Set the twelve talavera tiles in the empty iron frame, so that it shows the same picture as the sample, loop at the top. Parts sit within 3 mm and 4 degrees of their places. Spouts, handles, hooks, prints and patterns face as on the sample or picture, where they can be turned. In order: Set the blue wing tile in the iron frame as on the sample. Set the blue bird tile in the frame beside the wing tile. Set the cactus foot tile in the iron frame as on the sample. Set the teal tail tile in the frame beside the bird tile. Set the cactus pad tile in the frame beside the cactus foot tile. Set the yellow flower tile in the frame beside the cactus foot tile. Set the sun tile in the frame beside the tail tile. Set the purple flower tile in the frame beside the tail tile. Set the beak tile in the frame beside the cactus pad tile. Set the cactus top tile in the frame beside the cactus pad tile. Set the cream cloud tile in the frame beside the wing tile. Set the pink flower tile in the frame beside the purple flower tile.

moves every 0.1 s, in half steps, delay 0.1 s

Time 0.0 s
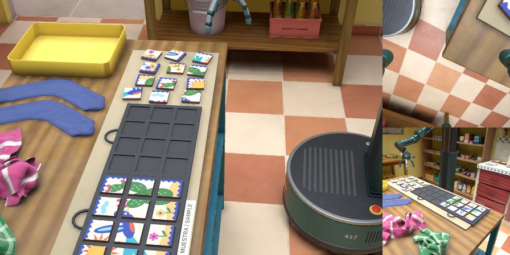C540 R518702633500600500402500519148t500416653i573542653m427542653e561619627

hold
B500500502
B500500509
B500500518
B500500528
B500500537
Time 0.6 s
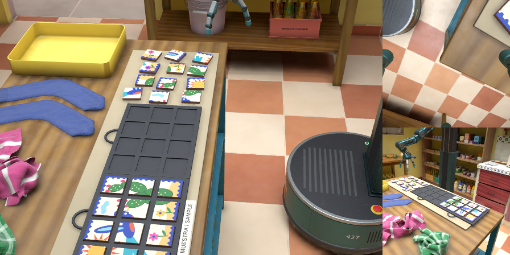C540 R517702629500600500401500516148t500416653i573542653m427542653e560619625

R500500496 B500500545
B500500552
B500500558
B500500564
B500500569
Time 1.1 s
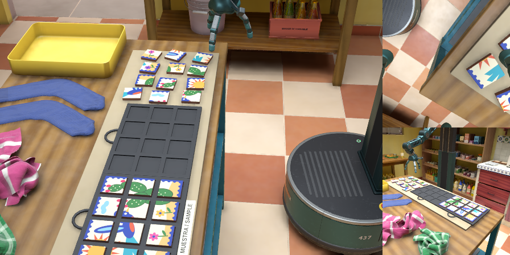C540 R517702603500600500400500497148t500416653i573542653m427542653e560620609

B500500574
B500500578
B500500580
B500500582
B500500583
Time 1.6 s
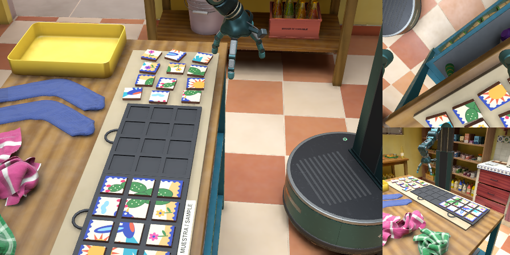C540 R525702565500600500405500468148t500416653i573542653m427542653e564619584

B500500582
B500500579
B500500576
R500500500 B500500574
B500500570
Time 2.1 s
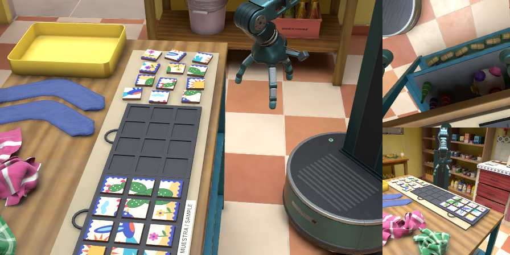C540 R545702530500600500419500442148t500416653i573542653m427542653e577619559

B500500563
B500500557
B500500551
B500500543
B500500534
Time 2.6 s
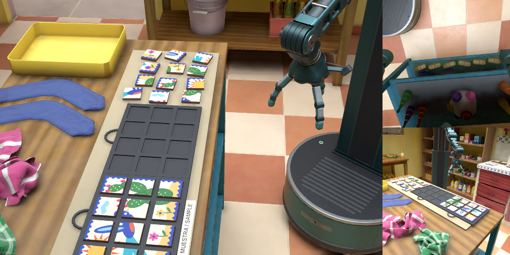C540 R566702508500600500434500425148t500416653i573542653m427542653e592619543

R498500501 B500500526
B500500518
R496500502 B500500508
B503500502
B511500499
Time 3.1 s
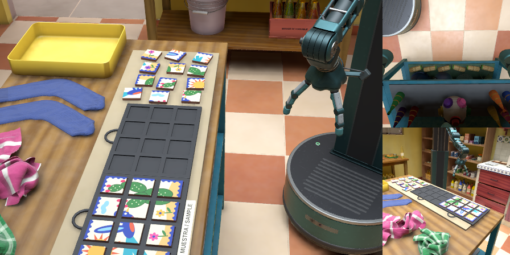C540 R574702503500600500439500421148t500416653i573542653m427542653e598619538

B521500499
B531500500
B540500500
B548500500
B555500500
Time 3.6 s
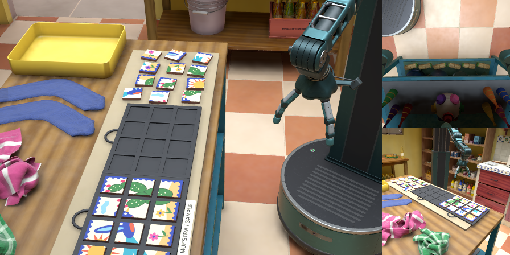C540 R564702491500600500439500421148t500416653i573542653m427542653e590619528

B560500501
B565500501
R500500500 B567500501
B568500501
B568500501
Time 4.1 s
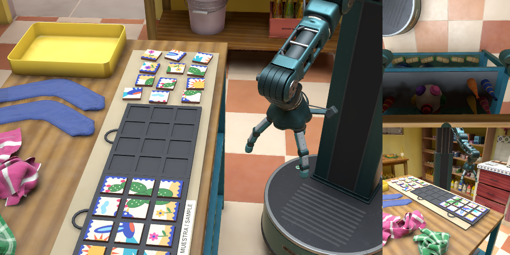C540 R544702463500600500439500421148t500416653i573542653m427542653e570619502

B566500500
B562500500
B558500500
B551500501
B544500501
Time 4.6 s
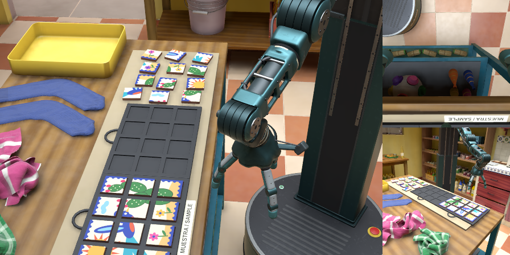C540 R523703436500600500439500420148t500416653i573542653m427542653e549620475

B535500500
B526500500
B516500500
hold
hold
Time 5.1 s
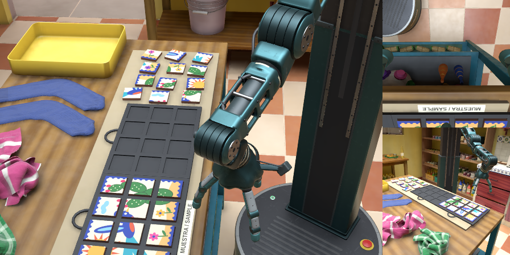C540 R514703424500600500440501420148t500416653i573542653m427542653e538619461

hold
hold
hold
hold
hold
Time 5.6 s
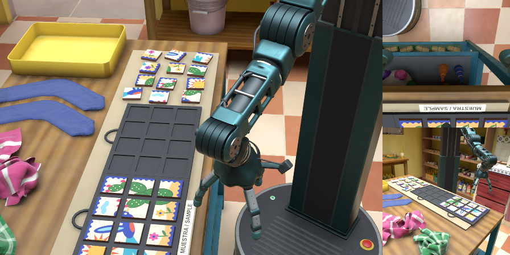C540 R514702425500600500440500420148t500416653i573542653m427542653e539620461

hold
hold
B500500497
B502500488
B504500474
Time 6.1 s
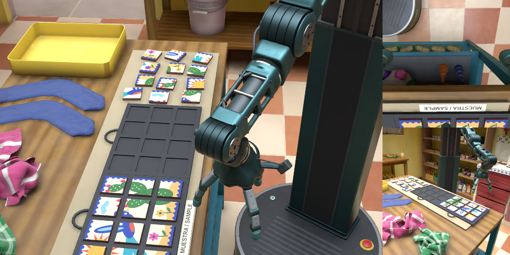C540 R514702425500600500439500421148t500416653i573542653m427542653e538620461

B505500459
R496502502 B506500448
B508500439
R497500503 B509499432
B509499427
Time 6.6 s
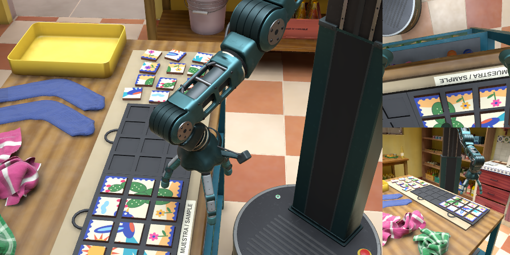C540 R493702438500600500426500433148t500416653i573542653m427542653e525620468

B510499426
B510499426
B509499429
B508499435
B507499444
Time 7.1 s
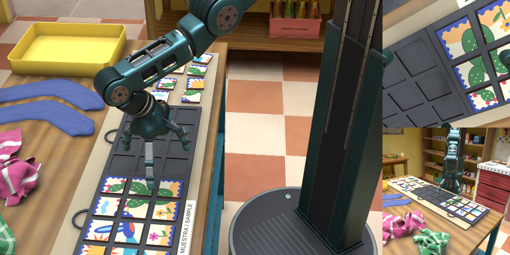C540 R466703465500600500410500456148t500416653i573542653m427542653e506619485

R502498499 B506500454
B505500466
B503500479
R501500497
R503500497
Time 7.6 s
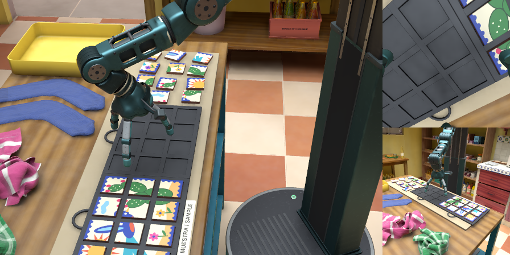C540 R456702481500600500405500468148t500416653i573542653m427542653e497619496

hold
hold
hold
hold
R459492492492500521500t500503500i497498500m503498500
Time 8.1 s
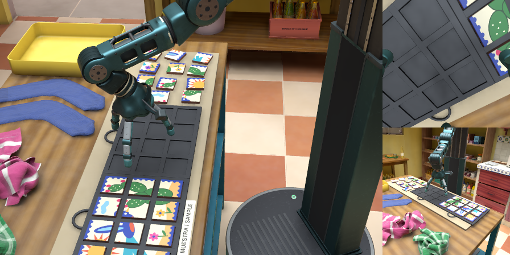C540 R457702480500600500405500468148t500416653i573542653m427542653e497620496

R424484489485498540500t500509500i493496500m507496500
R434484509487494539500t500512500i490494500m510494500
R457490535494488529500t500510500i491495500m509495500
R470496564502482523500t500507500i491495500m509495500
R477496588507478519500t500505500i491495500m509495500
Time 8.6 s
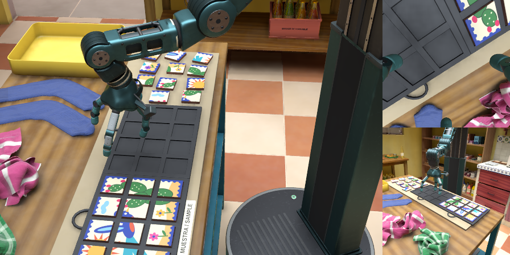C540 R442699483473596491412472463125t500429653i561535653m439535653e503629502

R490500602509476515500t500505500i491495500m509495500
R500502606513476509500t500506500i491495500m509495500
R511504605514478502500t500507500i490495500m509495500
R519504603516482497500t500508500i490494500m510494500
R526506600515484495500t500508500i490494500m510494500
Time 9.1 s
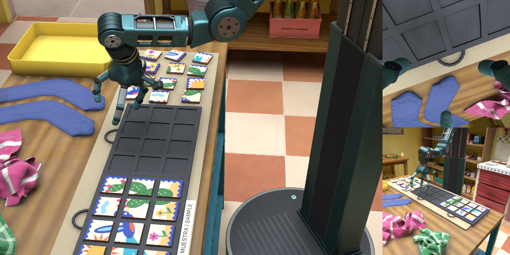C540 R441700511467594493424469442097t500439653i547527653m453527653e512640513

R533508599514484491500t500508500i496498500m504498500
R535508599513486490500t500508500i496497500m504497500
R536506598513486490500t500508500
R539506599512488488500t500500499
R538506597509488487500t500504499i492495498m508495498
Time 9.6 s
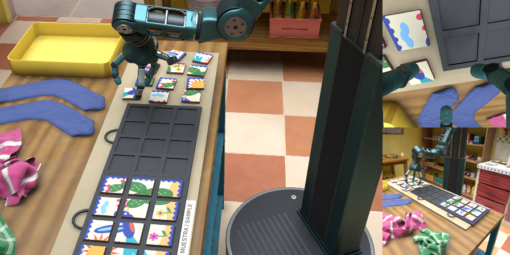C540 R451701539475597500432483429076t500452653i539522653m461523653e518645523

R538506597508488488500t500505500i499499500m501499500
R540506596508490488500t500504500i497498499m503498499
R540506596506490489500t500502500i503502500m497502500
R538506597504490489500t500501500m498501500
R541506598502490490500
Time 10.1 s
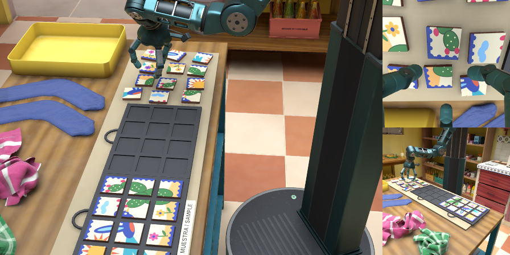C540 R462703565486599504439495421068t500456652i536521652m464521652e522646532

R541506598502490490500
R541506598502490490500
R538504597499492489500
R536508591498492490500
R532514584497492493500
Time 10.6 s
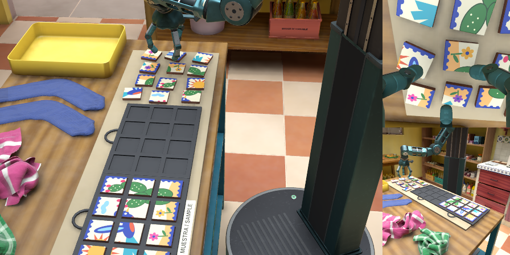C540 R473705592496600502446500416070t500456652i538522652m463521652e524645543

R527518569498492496500
R522518552498494496500
R514516535
R507510521501498497500
R504506509
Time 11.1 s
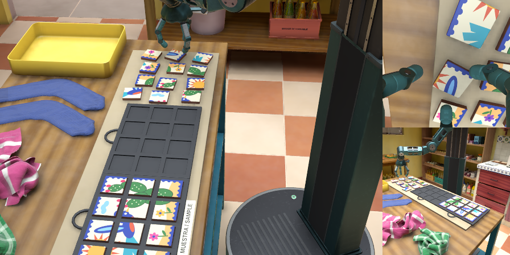C540 R479709607500600500450499413070t500456652i538522652m463521652e523641552

hold
hold
hold
R500510504
R501522506501498502500
R500522504
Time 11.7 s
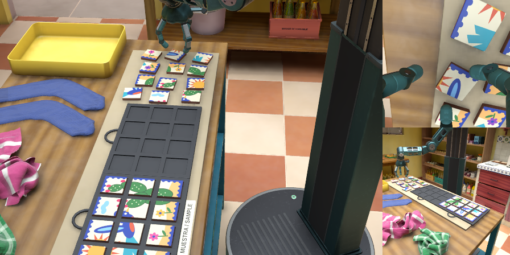C540 R479711608500600500451500413070t500456652i538522652m463521652e522640553

R500518500t500503500i498499500m502499500
R498510501500500500500t500508500i493496500m507496500
R500506500t500512500i490494500m510494500
Rt500511500i490494500m509495500
Rt500503499i497498499m504498499
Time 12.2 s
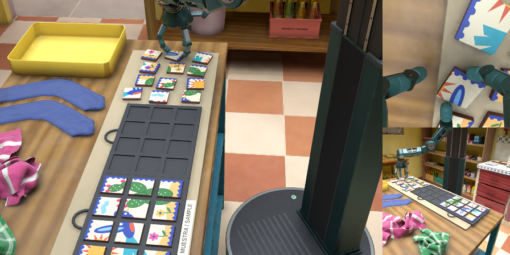C540 R479715609500600500452500413056t500464652i532518652m469518652e521639554

Rt500505498i491495497m510494497
Rt500508498i487493496m513492496
Rt500507498
hold
R502496499
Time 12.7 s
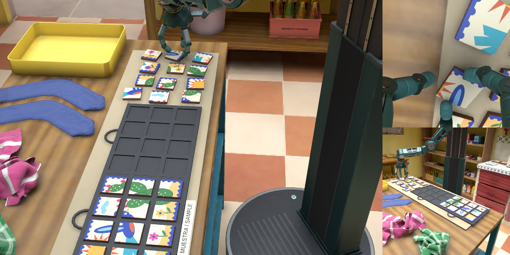C540 R479715609500600500452500413046t500475650i530518652m470517653e521639554

R502488499
R498478496500502500500
R495468494501504502500
R489464485501510502500
R482466475502516504500
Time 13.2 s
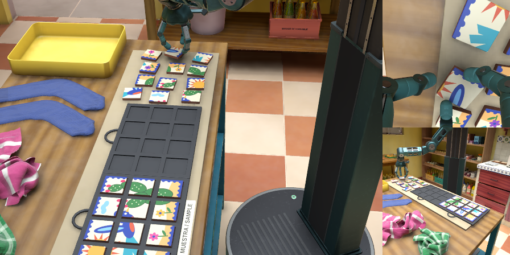C540 R479710608499600500450500413045t500476649i530518653m470517653e522640553

R470476459503526507500
R460486441504538509500
R451490428501548513500
R443492420499552518500
R442492417498556521500
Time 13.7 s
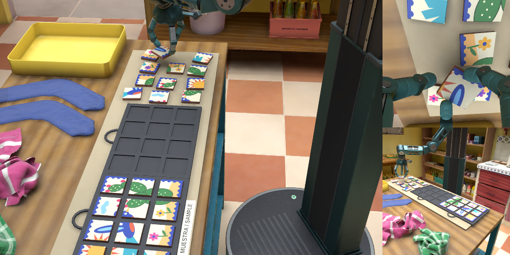C540 R472705598494600504431499428045t500476649i530518653m470517653e519640548

R439492416495558522500
R439492416491558524500
R439492416489560525500
R441492415485562525500
R443492414480564524500
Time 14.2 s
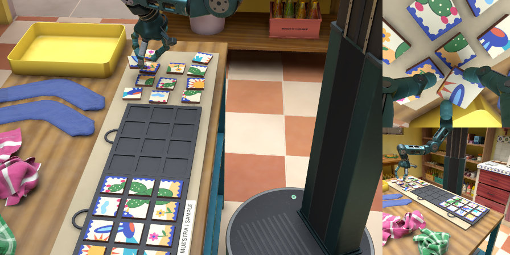C540 R453702572475596509405478479045t500476649i530518653m470517653e513638541

R452494410479568521500
R464498404475570514500
R482502400471568504500
R495504399470566496500
R503506397472564491500
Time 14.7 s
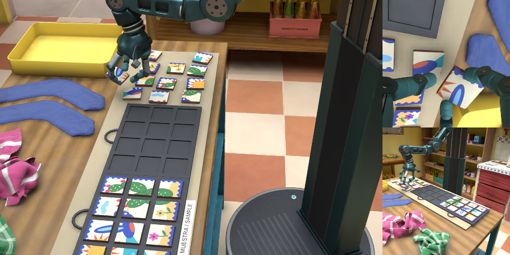C540 R442701547468594509416467543045t500476649i530518653m470517653e510638534

R507508396474564488500
R509508396476562487500
R508508397480560485500
R508508397483558486500
R508506397487558486500
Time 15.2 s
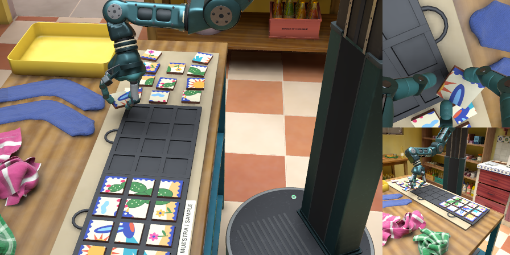C540 R444703519483599503453489587045t500476649i530518653m470517653e511639527

R507508402490554487500
R506512409492550488500
R507516424495542489500
R505518438498534492500
R502514457500524496500
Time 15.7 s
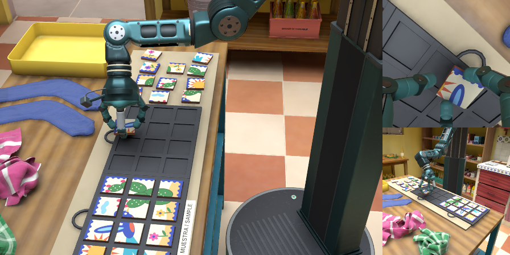C540 R447706493497600500498500600045t500476649i530518653m470517653e513641517

R501510473499516498500
R500506487499508498500
hold
hold
hold
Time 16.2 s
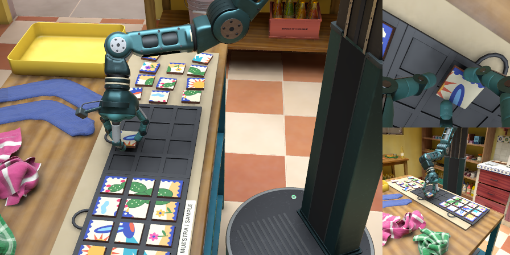C540 R447709486500600500512500599045t500476649i530518653m470517653e513641514

R501510502494500501500
R502518504489500501500
R502516504
R498512501
R500508500
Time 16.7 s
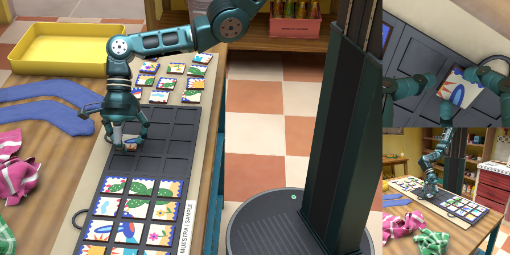C540 R447712487500600495512505599045t500476649i530518653m470517653e513641515

R502504499500498500500
R500502500t500496501i491495497m509495497
R500502500t500489503i499499499m501500499
Rt500485503i504502500m495503500
Rt500488502i505503500m494503500
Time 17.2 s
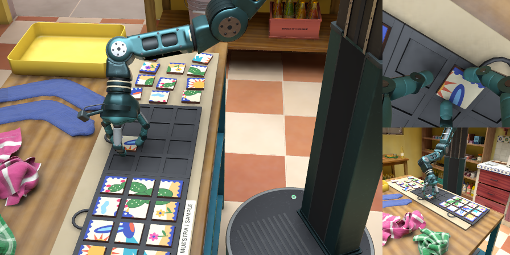C540 R447713487500600495511505599051t500469652i531518652m470517653e513640515

hold
hold
R500494500504500500500t500498500i502501500m498501500
R500486500509502500500t500496500i503502500m497502500
R500476504509504500500
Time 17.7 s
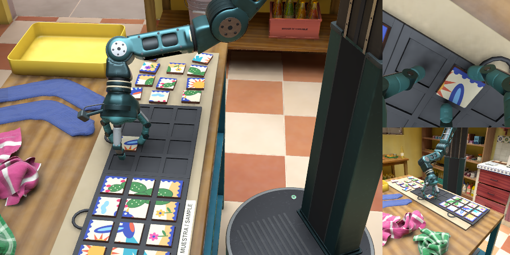C540 R447712487500600498511502599066t500459653i536521652m464521653e513641515

R499472512504508500500
R497472528500518500500
R495476546499530498500
R493486565500544500500
R489494580500554500500
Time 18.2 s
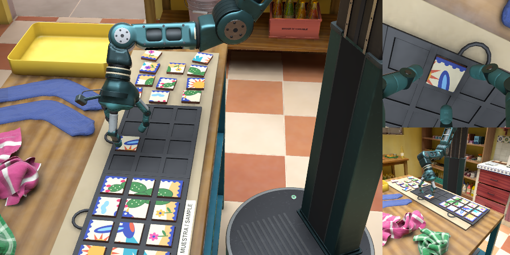C540 R446706494500600500528500596071t500456653i538522652m462522653e516643517

R489500591500560500500
R488500598500566500500
R488500598500568500500
R488500598501566502500
R488500598501566502500
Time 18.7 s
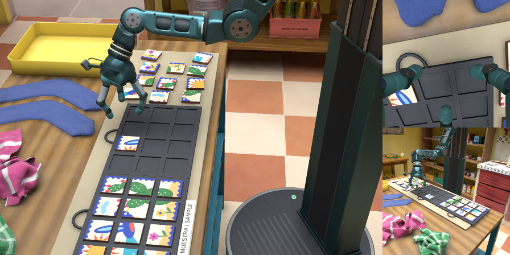C540 R443705520500600499578500563071t500456653i538522652m462522653e522647525

R487502596502566499500
R489506591502562499500
R489510582500554500500
R491514566501544502500
R495516551503534501500
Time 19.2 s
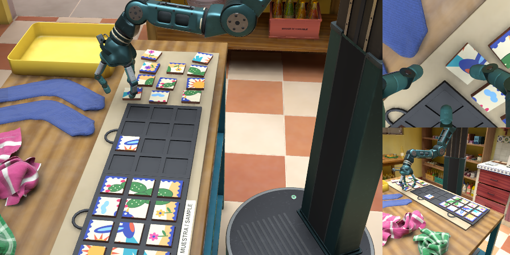C540 R440707544500600499599500512071t500456653i538522652m462522653e522646531

R497514532502524499500
R498510519502514499500
R498506510
hold
R500500500500500500500
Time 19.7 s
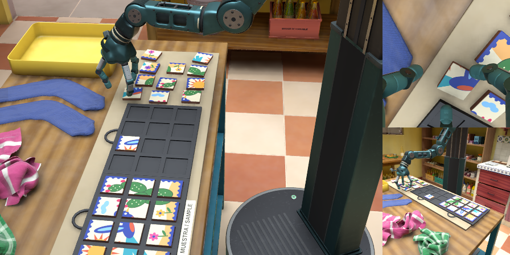C540 R439710551500600500600500496071t500456653i538522652m462522653e521645533

hold
R500502500
R499510498
R499518498
R499520498
R500516500t500503500i498499500m503498500
R500510500t500509500i493496500m508496500
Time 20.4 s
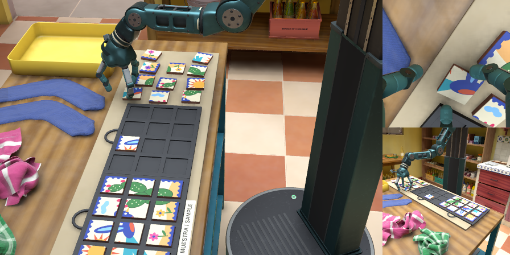C540 R439713551500600500600500496071t500456653i538522652m462522653e520645533

R499506503t500512500i490494500m511494500
Rt500508500i490494500m509495500
Rt500504499i495497499m505497499
Rt500507498i490494497m511494497
Rt500509497i487493495m514492495
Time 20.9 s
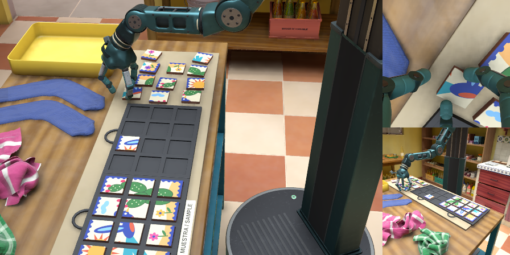C540 R439714551500600500600500496051t500468653i530517653m470517653e519644534

hold
R500498500
R502492499
R501482497500498500500
R502472495500496500500
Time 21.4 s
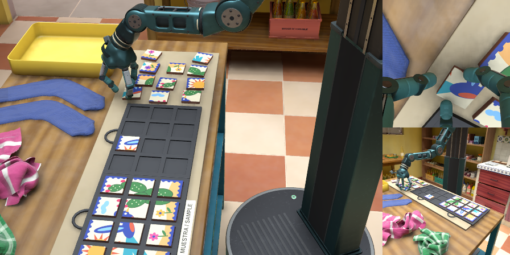C540 R439714551500600500600500496045t500477650i530517653m470517653e520645533

R505468487500492500500
R510468473500484500500
R515474456500472500500
R524486434500458500500
R532494417500446500500
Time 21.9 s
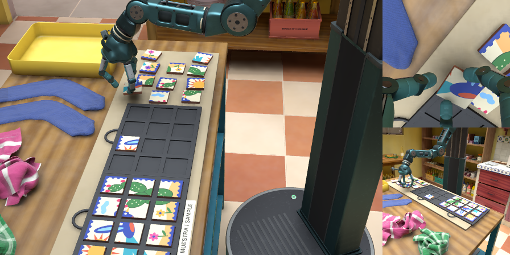C540 R441706545500600500600500509045t500477650i530517653m470517653e523647531

R535498404500438500500
R537500399499434498500
R540500396499434498500
R538500396499434498500
R538500396497434499500
